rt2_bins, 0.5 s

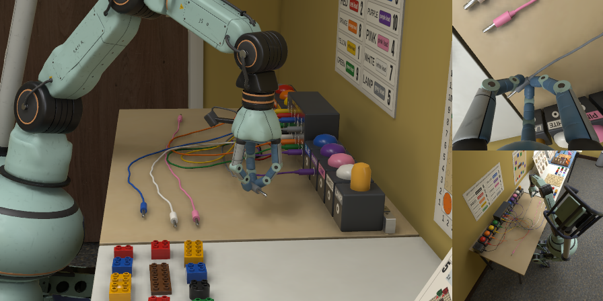R 258 -511 812, -2 1 -100, 96 28 -2, 7, tips 0 -14 146, 9 8 145, -5 7 143. Base. Camera -372 -1710 1292, 41 86 -29, 90 -43 1

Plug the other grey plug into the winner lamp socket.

0 139 109 134 129 126 198 243 127 124 133 124 132 126 138 130 122 128 128 128
